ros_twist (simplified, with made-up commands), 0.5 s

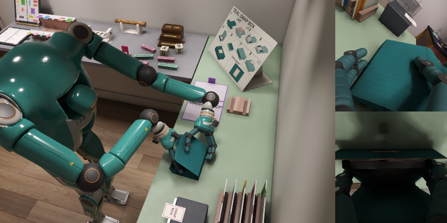R 549 17 32, 59 0 -81, 0 100 -1, 126, tips 0 -77 144, 12 69 148, -12 65 148. L 602 19 68, -1 -92 -39, -80 -23 55, 86, tips 0 52 146, 12 -50 147, -12 -52 146. Base. Camera 719 -611 989, -24 64 -73, 95 30 -5

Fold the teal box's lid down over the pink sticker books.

right_twist: {linear: {x: 0.000, y: 0.001, z: 0.004}, angular: {x: 0.00, y: 0.00, z: 0.00}}
right_gripper: {position: 0.112}
right_thumb: {thumb_x: 0.000, thumb_y: -0.002, thumb_z: 0.000}
right_index: {index_x: 0.000, index_y: -0.002, index_z: 0.000}
right_middle: {middle_x: 0.000, middle_y: 0.000, middle_z: 0.000}
left_twist: {linear: {x: 0.000, y: 0.000, z: 0.000}, angular: {x: 0.00, y: 0.00, z: 0.00}}
left_gripper: {position: 0.085}
left_thumb: {thumb_x: 0.000, thumb_y: -0.001, thumb_z: -0.002}
left_index: {index_x: 0.000, index_y: 0.000, index_z: 0.000}
left_middle: {middle_x: 0.000, middle_y: 0.000, middle_z: 0.000}
cmd_vel: {linear: {x: 0.000, y: 0.000}, angular: {z: 0.000}}
